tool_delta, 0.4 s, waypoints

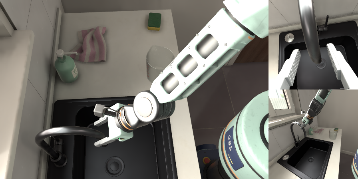R -102 703 229, -67 74 -6, -10 0 100, 50. Camera 1809, 1 88 47, 100 -1 0

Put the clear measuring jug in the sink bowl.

R447554437481498522506
